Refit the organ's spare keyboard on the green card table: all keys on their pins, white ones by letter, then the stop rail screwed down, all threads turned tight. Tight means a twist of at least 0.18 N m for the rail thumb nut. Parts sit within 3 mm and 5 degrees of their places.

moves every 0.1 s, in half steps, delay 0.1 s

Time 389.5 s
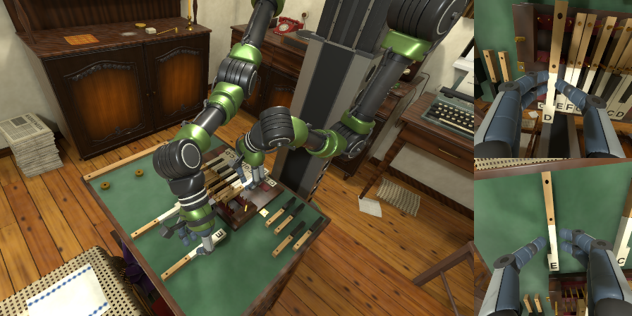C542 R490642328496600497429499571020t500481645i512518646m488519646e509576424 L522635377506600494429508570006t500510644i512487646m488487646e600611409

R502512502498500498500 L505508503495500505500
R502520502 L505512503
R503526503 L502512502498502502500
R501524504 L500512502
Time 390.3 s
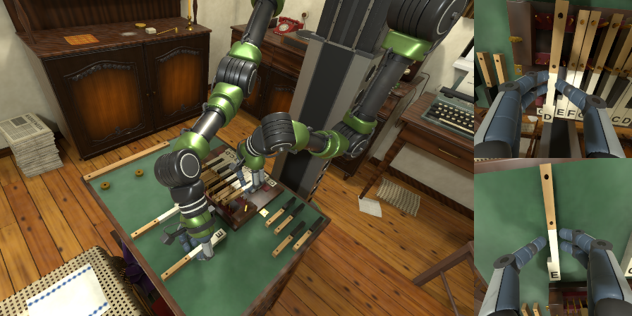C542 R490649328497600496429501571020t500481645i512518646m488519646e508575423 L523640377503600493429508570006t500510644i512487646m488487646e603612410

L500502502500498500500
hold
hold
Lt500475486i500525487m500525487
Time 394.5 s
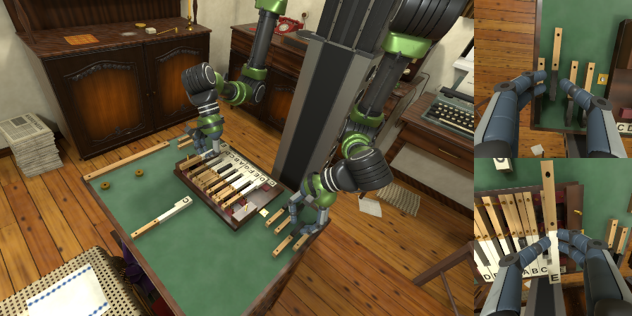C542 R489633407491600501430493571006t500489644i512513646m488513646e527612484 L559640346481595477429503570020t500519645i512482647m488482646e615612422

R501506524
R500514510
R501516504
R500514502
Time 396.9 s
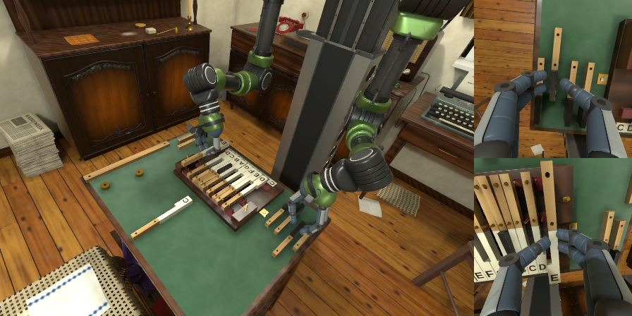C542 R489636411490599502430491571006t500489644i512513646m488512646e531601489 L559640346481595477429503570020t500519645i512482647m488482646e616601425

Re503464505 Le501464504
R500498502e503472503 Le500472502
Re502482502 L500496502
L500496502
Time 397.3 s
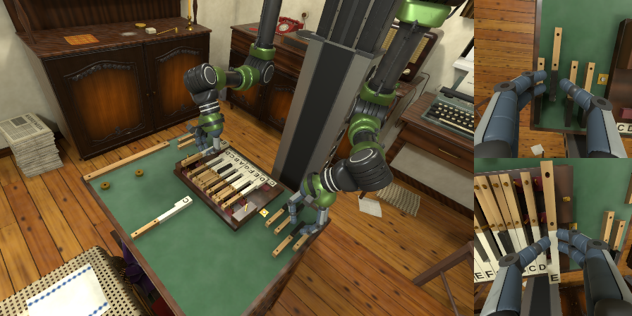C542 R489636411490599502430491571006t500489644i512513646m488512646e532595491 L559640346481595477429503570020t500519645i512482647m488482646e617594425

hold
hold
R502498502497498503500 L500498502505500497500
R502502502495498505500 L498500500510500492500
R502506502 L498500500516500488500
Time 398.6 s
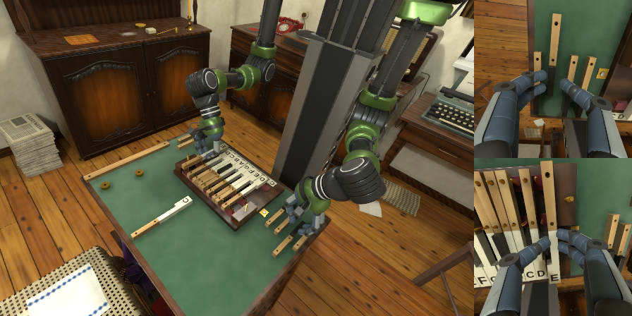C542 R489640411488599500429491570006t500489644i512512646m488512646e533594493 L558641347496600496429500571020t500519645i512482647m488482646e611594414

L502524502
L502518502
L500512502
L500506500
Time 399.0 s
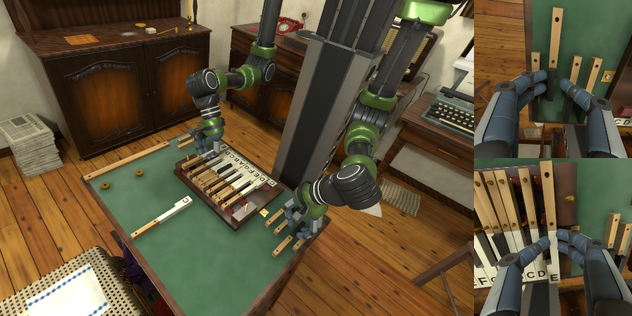C542 R489640411488599500429491570006t500488644i512512646m488512646e533594493 L558645347496600496429500571020t500519645i512482647m488482646e612594414

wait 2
L500498502
hold
Rt500519491i500482492m500482491 Lt500497500i500504500m500504500
R502500502t500507498i500494498m500494498 L500500502t500496500i500505500
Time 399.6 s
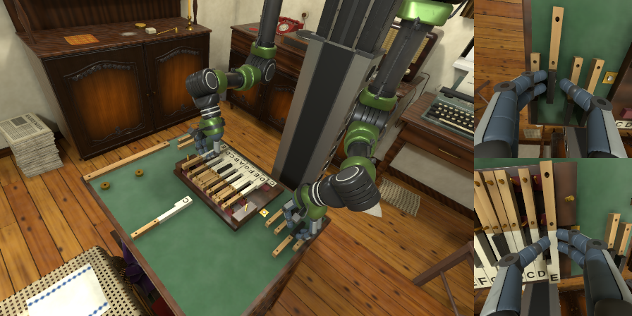C542 R489640411488599500429491570006t500488644i512512646m488512646e533594493 L558646347496600496429500571020t500519645i512482647m488482646e612594414

Rt500499500i500501500m500501500 Lt500496500i500505500m500504500
Rt500498500i500502500m500502500 L500502502t500496500i500505500m500504500
R500500502t500497500i500503500m500503500 Lt500496500i500505500m500504500
R500498500t500497500i500503500m500503500 Lt500501500i500501500m500505500
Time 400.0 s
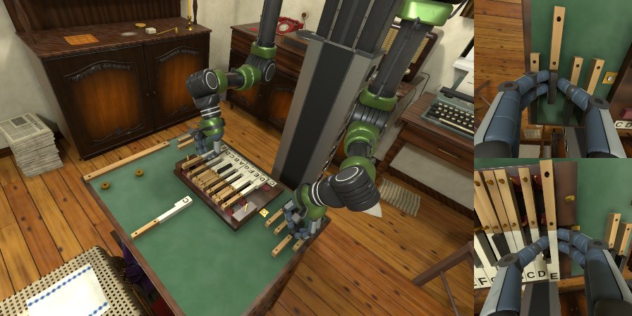C542 R489640411488599500429491570011t500486645i512514646m488514646e533594493 L558647347496600496429500571012t500515645i512487647m488486646e612594414

R500492502 Lt500495498i500505498m500504499
R497482513t500498500m500502500 Lt500483491i500514493m500512494
R494472530498500498500t500498500i500501500 L500496502t500472484i500521489m500519489
R485474563496500499500t500498500i500501500m500502500 L499484504t500472483i500523488m500522488
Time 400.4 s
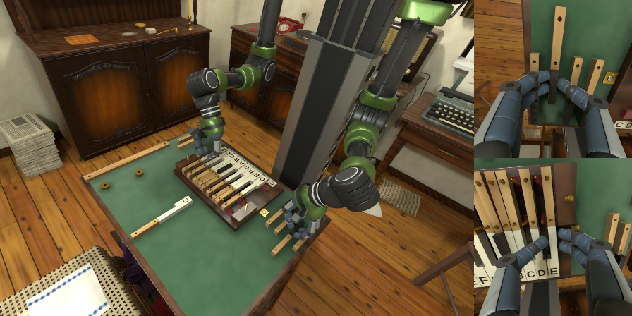C542 R489639411488599500429491570016t500483645i512517646m488517646e533594493 L558647347496600496429500571008t500514645i512488646m488488647e612594414

R479480591494500499500t500498500i500501500 L492466510t500474485m500522489
R473490610492500500500 L475442526
R472496617492500500500 L456420544t500475486
R471500619492500500500 L439408560498500498500
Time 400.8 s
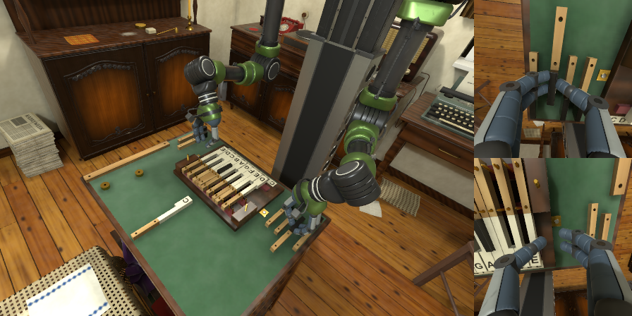C542 R486635424489599496429495570020t500481645i512518646m488518646e540593499 L556642349496600496429500571006t500512643i512488646m488488646e612594414

R471500619494500499500i500501500 L429408569
R472500617494500499500 L425428571498500498500
R474502608494500501500 L424450572500500498500
R481508582496500501500 L424474572500500498500
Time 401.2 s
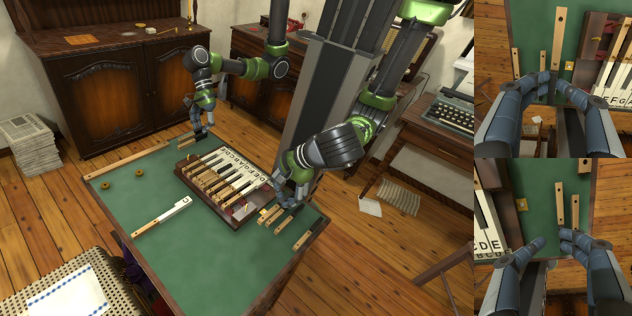C542 R481635445490599491429499571020t500481645i512518646m488518646e550592502 L545627359497600494429502571006t500512643i512488646m488488646e611594414

R487514552 L423488572500500498500
R493520526 L425496571
R498520511 L425498571498500498500
R501514504 L425498571
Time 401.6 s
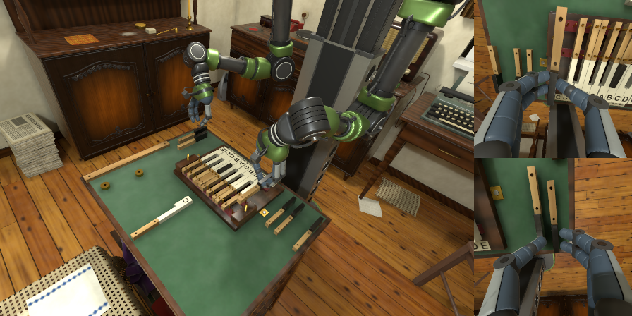C542 R478638456489599489429500571021t500481645i512519646m488518646e553592499 L531624372500600494429504571006t500512643i512488646m488488646e609594413

L423498572
L426500573498500500500
L426500573498500498500
L425500571
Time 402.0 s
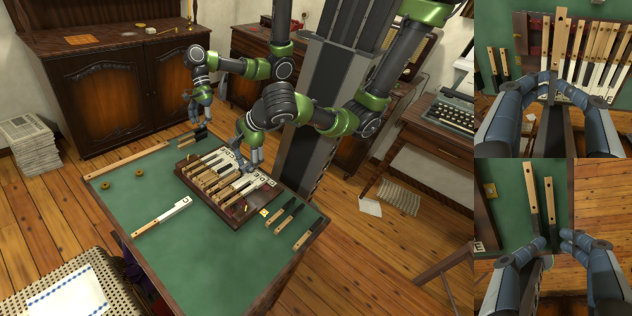C542 R478639456489599490429500571021t500481645i512519646m488518646e553591499 L517624384500600492429506571006t500512643i512488646m488488646e604593412

L425498571
L427498569498500500500
L432498566
L447504550498500500500t500476487i500524487m500523488
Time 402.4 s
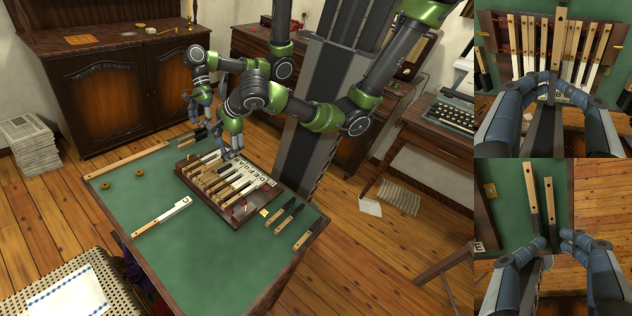C542 R478639456489599490429500571021t500481645i512519646m488518646e553591499 L504624397502600491429508570006t500512643i512488646m488488646e595592411

L466514534
L485530517
L495542505
L500542500500500500500
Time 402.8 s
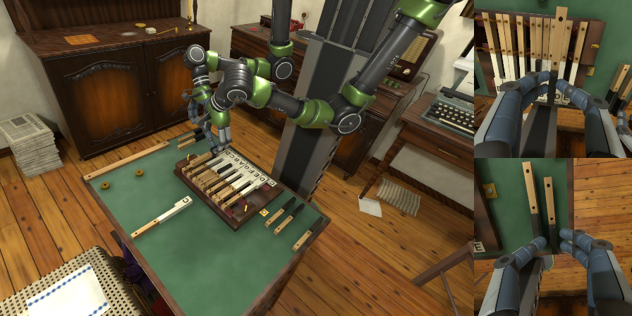C542 R477639456489599489429500571021t500481645i512519646m488518646e553591499 L496627404502599490429509570006t500512643i512489646m488488646e590591412

L502532500
L502516500
L502506502
hold
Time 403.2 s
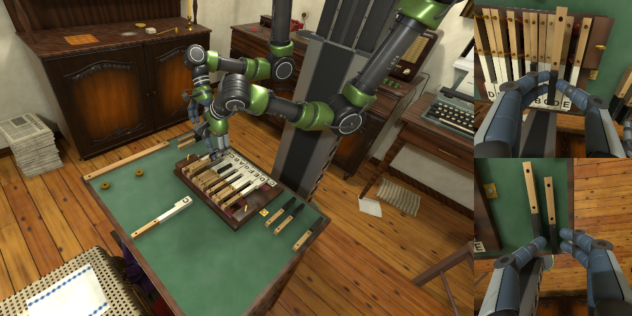C542 R478639456489599490429500571021t500481645i512519646m488518646e553591499 L496632404503599490429509570006t500512643i512489646m488488646e591591412

hold
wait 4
L504498499
hold
hold
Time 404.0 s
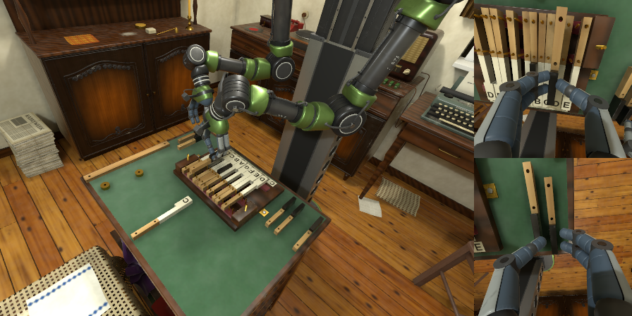C542 R478639456489599489429500571021t500481645i512519646m488518646e553591499 L496633404502599490429509570006t500512643i512489646m488488646e591591412

hold
R500508502 L502504498502498500500
R497516505 L502508498504498499500
R497526505 L502512498
R497530503 L502514500t500476488
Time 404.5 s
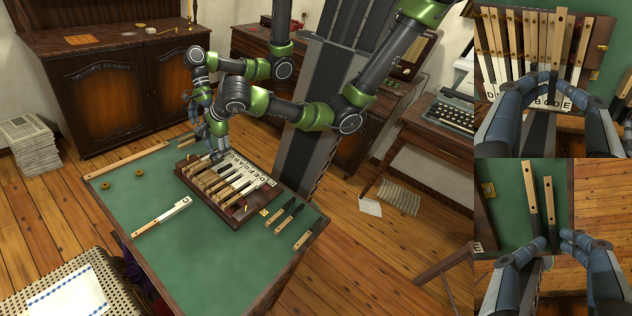C542 R477641457489599489429500571021t500481645i512519646m488518646e553592499 L496634403503600491429508570006t500512643i512489646m488488646e591591412

R498526502 L502516500
R500518502 L502518500
R500508502 L502518500
R500502502 L504520501
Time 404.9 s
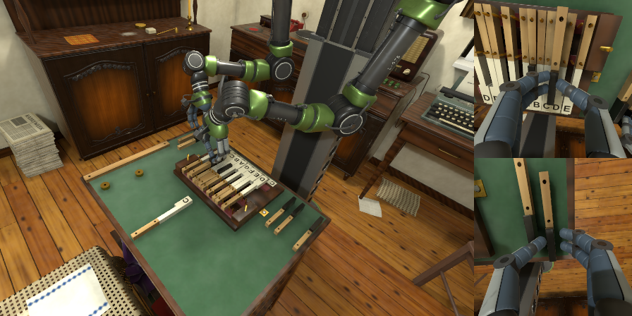C542 R477645457489599489429500571021t500481645i512519646m488518646e553592499 L496636403503600492429508570006t500512643i512489646m488488646e591591412

R497500507 L502516502
R494500510 L502512500
L502508500
R500498502
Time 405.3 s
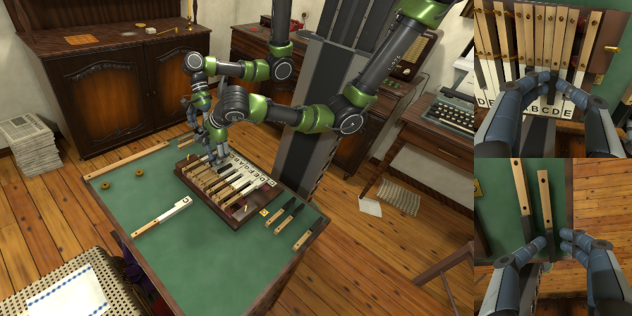C542 R476646458489599489429500571021t500481645i512519646m488518646e553592499 L496639403503600492429508570006t500512643i512489646m488488646e592591412

R503500497
R503502497
hold
R502502500
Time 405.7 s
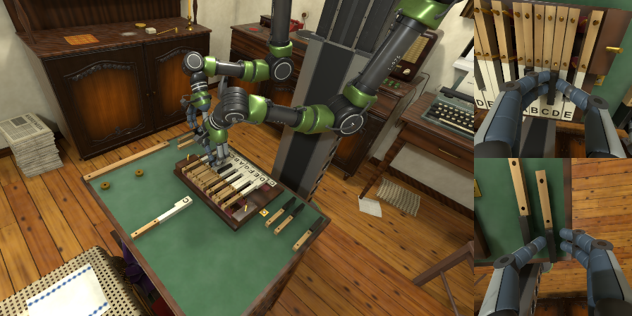C542 R476646458489599489429500571021t500481645i512519646m488518646e553592499 L496640403503600492429508570006t500512643i512489646m488488646e592591412

hold
hold
hold
R502500502t500503500i500497500m500496500 Lt500482492i500519491m500518491
Rt500504500i500496500 Lt500494498i500507498m500506498
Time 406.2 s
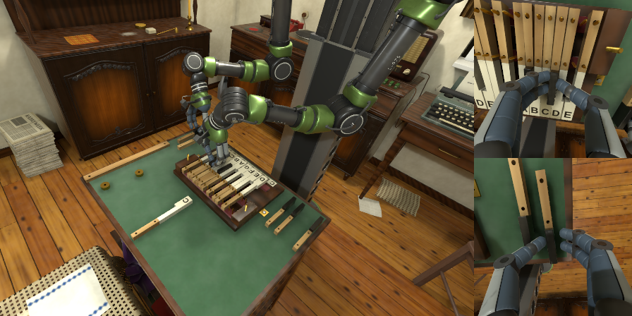C542 R476647458489599490429500571021t500481645i512519646m488518646e552592499 L496640403503600492429508570006t500512643i512489646m488488646e592591412

R502502502t500504500m500496500 L502500500t500501500i500499500m500499500
Rt500504500i500496500m500495500 Lt500502500i500498500m500498500
Rt500504500i500496500 L502498500t500503500i500497500m500497500
R502500500t500502500i500496500m500495500 L502492500
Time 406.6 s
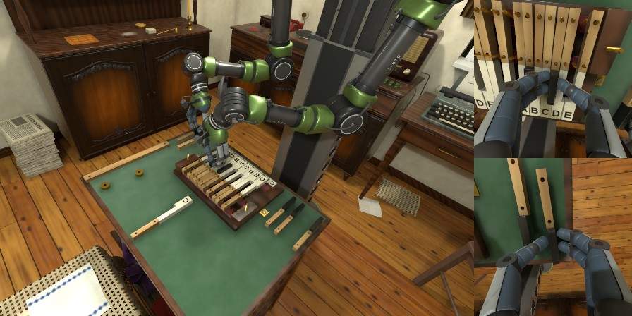C542 R476647458489599490429500571013t500485645i512515646m488514646e553592499 L496640403503600492429508570011t500514644i512487647m488486646e592591412

R502498500t500499500i500496500m500501500 L506478499
R502494500t500505498i500497499m500496498 L511466496i500497500m500498500
R502480500t500518492i500489495m500487494 L535464480t500501501i500497500m500498500
R503460497t500528485i500482491m500479490 L560470465502500502500t500502501i500497500m500498500
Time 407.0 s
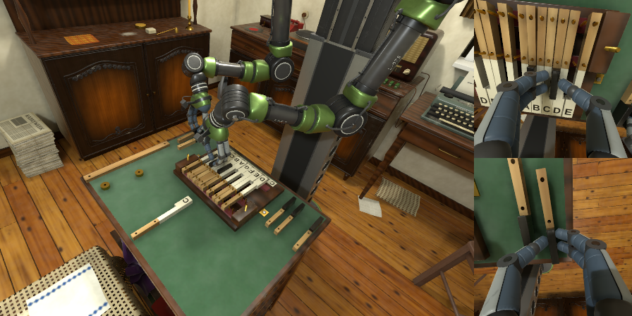C542 R476647458489599490429500571010t500486645i512512646m488513646e553592499 L497636403503600492429508570015t500516644i512484647m488484646e593592412

R507430486t500529483i500478489m500476489 L587482448t500502501m500498500
R514408468500500502500i500478488m500476488 L602492441504502501500
R523412438501500504500i500477488 L607498436504502501500t500502500
R532432411503500503500 L607500436
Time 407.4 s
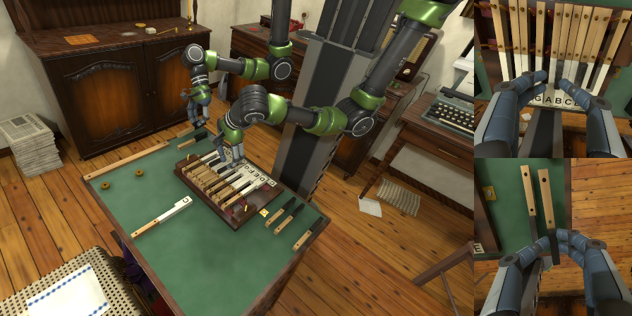C542 R476637455489599490429499571006t500488644i512512646m488512646e552592499 L510633395502600493429506570019t500518645i512482647m488482646e602593413

R536462394503502503500 L607500436504500499500t500501500
R537482388503502503500 L607500436504500499500
R539496385503502503500 L607500436
R537498386503500503500 L607500436502500502500
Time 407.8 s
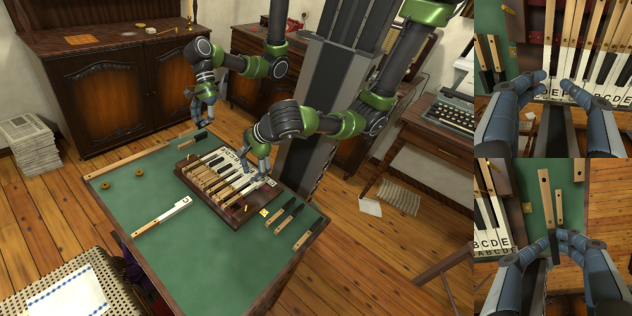C542 R483628436486599493430496571006t500488644i512512646m488512646e545593502 L531634382501600497429503571020t500520645i512482647m488482646e615594418

R539500385503500503500 L607500436502500502500
R537500390503502503500 L607498436504500501500
R533500405501502504500 L605500436
R525500425 L598502442502500500500
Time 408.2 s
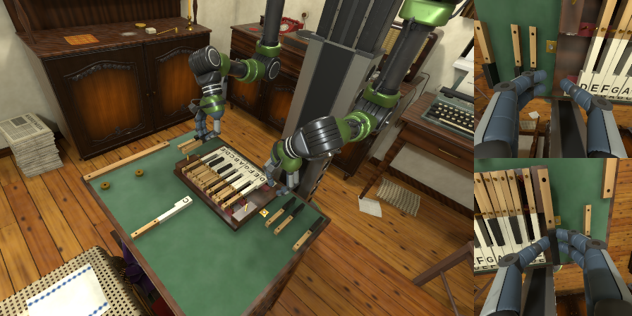C542 R488628419484599495430492571006t500488644i512512646m488512646e538593498 L547634372500600498429501571020t500520645i512482647m488482646e618593422

R515510456500500502500 L575514457
R508520482 L549526471
R503526497 L524532487
R500524502 L509528496500500498500
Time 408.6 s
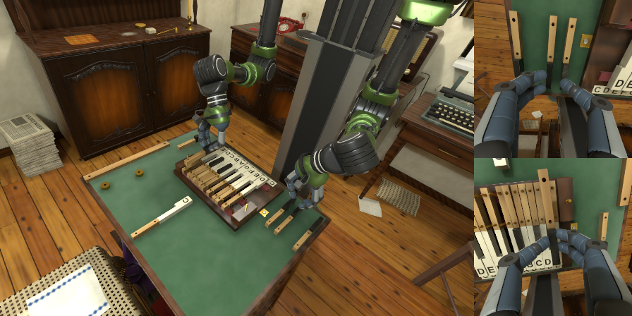C542 R492630408483598496431490572006t500488644i512512646m488512646e534594494 L561636364499600500429499571020t500520645i512482647m488482646e618593425

R500516502t500526485 L502518500
R500508502498500500500
R500502502
hold
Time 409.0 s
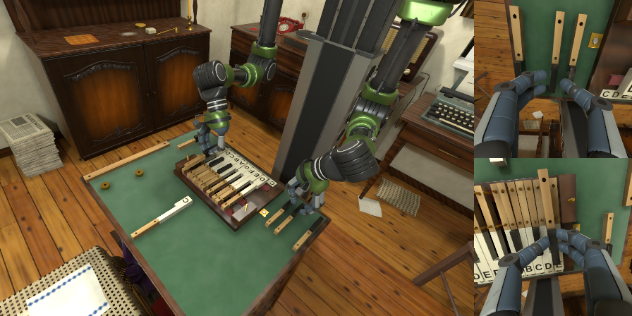C542 R492633408483598496431491572006t500488644i512511646m488512646e535594495 L562640363500600500429500571020t500520645i512482647m488482646e618593425

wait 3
L500500502
hold
hold
R502502502500504498500 L500504502
R504508501502508498500 L502512502
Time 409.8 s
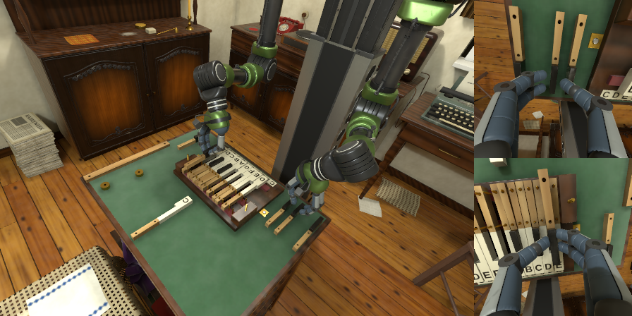C542 R491633408483598495431491572006t500488644i512511646m488512646e535594495 L562640363500600500429500571020t500520645i512482647m488482646e618593425

R504512501 L502520502500502500500
R502512500 L502524502
R500512502 L500524502
R500512502 L500522502
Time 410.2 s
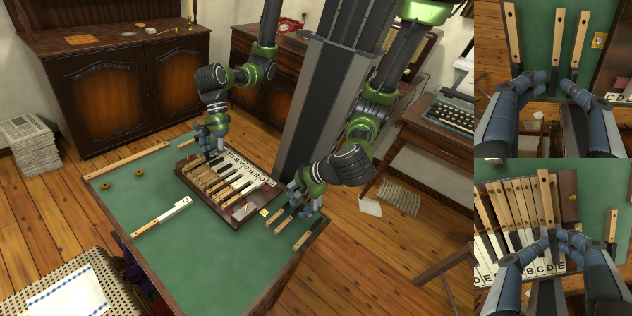C542 R492635408484599497433491574006t500488644i512511646m488512646e535594495 L562643363500600500430500571020t500520645i512482647m488482646e618593425

R500512502 L500516502
R502510502 L502510502
R502508502
hold
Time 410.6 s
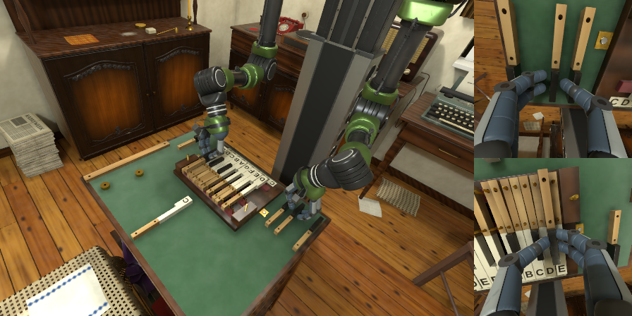C542 R492637408483599497433491574006t500488644i512511646m488512646e535594495 L562646363500600500430500571020t500520645i512482647m488482646e618593425

R500500502t500526486i500476487 L500500502
hold
hold
hold
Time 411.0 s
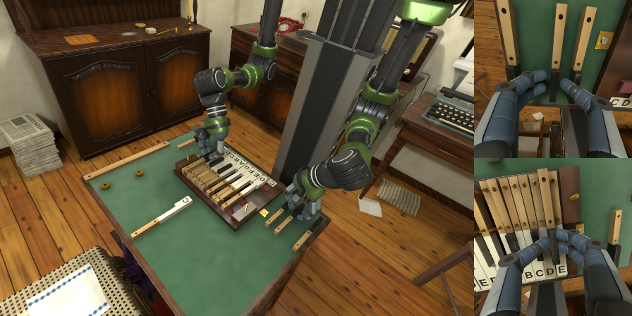C542 R492638408483599497433491574006t500488644i512511646m488512646e535594495 L562646363500600500430500571020t500520645i512482647m488482646e618593425

hold
Rt500514494i500487495m500487495 L500500500t500496500i500505500m500504500
R502500502t500501500i500499500m500499500 L500502500
Rt500499500i500501500m500501500 Lt500496500i500505500m500504500
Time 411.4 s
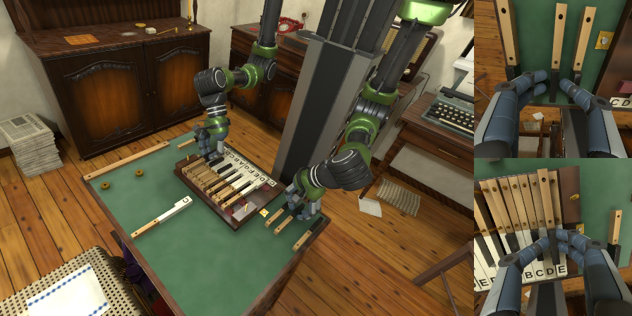C542 R492638408483599497433491574007t500488644i512512646m488512646e535594495 L562646363500600500430500571017t500518645i512484647m488483646e618593425

Rt500498500i500503500m500503500 Lt500496500i500505500m500504500
R500498502t500497499i500503499m500504499 L502500502t500496500i500505500m500504500
R500494500 Lt500498500i500505500m500504500
R494482489i500503500m500502500 Lt500501500i500500499m500504500
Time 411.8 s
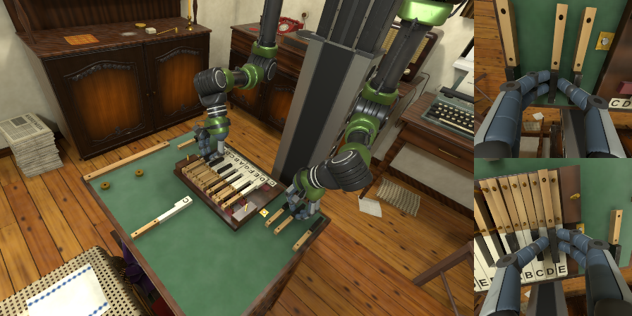C542 R492638408483599497433491574014t500485644i512515646m488516646e535594495 L562647363500600500430500571010t500515646i512488647m488487646e618593425

R486472472500500498500t500498501m500502501 L500496502t500489495i500509496m500507497
R471472441499498496500t500498501i500502501 L500480502t500477489i500517492m500515493
R459482413499498494500t500498501 L497458503t500469482i500524488m500521489
R450490394500498492500 L484426510t500472483
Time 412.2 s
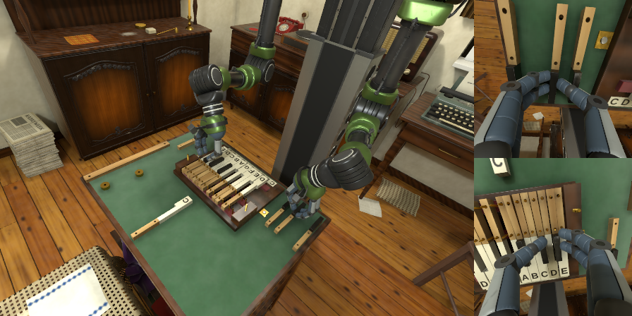C542 R489634402485599497433492574018t500482645i512517646m488518647e532594490 L562645363500600500430500571006t500513645i512489646m488489646e618593425

R447494389500498492500i500501500 L467408517500500498500t500473484i500524488m500522489
R445496387500496492500 L437412532m500522488
R445498387499496494500t500499500 L414434545497500497500i500525487
R445498387499496494500 L397464555497500497500
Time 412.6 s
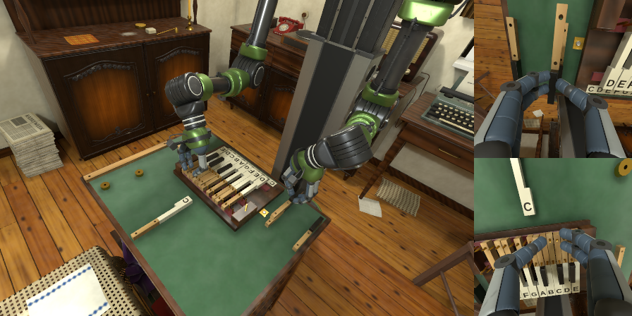C542 R478633380491600497431495572020t500481645i512518647m488518647e517588466 L553630367501600499430502571005t500512644i512489646m488489646e617593421

R445498389499498494500 L392484558495500497500
R448500391498498492500 L390496559497498497500
R451508396498498492500 L390498559495498497500
R462526420 L390500559
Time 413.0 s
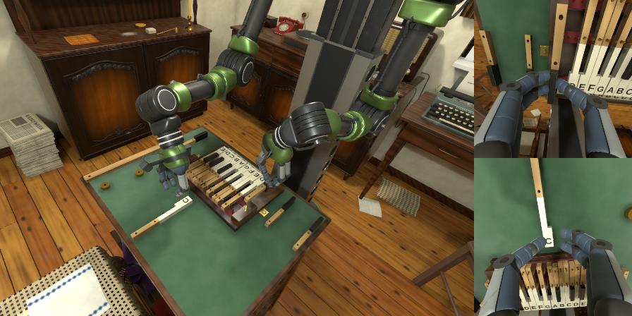C542 R470634362495600497430498571020t500481645i512518647m488518647e508580452 L536628376504600497430505571005t500511644i512489646m488489646e613594417

R474540448 L391500556496500499500
R489542478498500498500 L404498549498500498500
R497532495 L423500541498500498500
R500518502 L453510527
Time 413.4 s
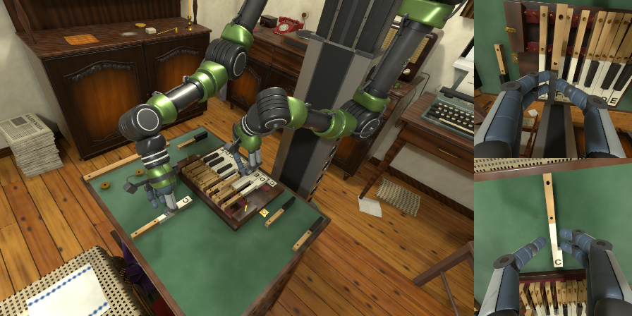C542 R465640353497600497430500571020t500481645i512518647m488518647e500569440 L518628385506600494430509571005t500511644i512489646m488489646e604593412

L479520515
L497526503
L502524500
L502516500
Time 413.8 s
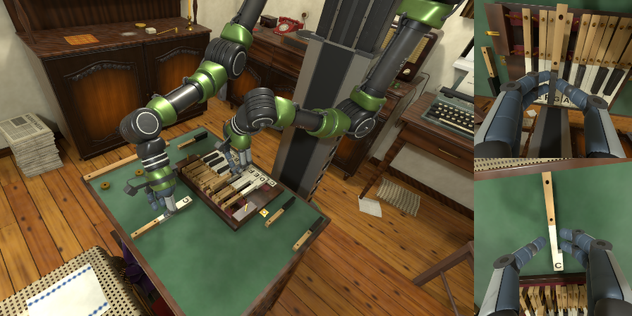C542 R465642353497600496430500571020t500481645i512518647m488518647e500568439 L513631387507600494430509571005t500511644i512489646m488489646e600593411

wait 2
Lt500474486m500523488
hold
R502500502
R503506503 L502502500
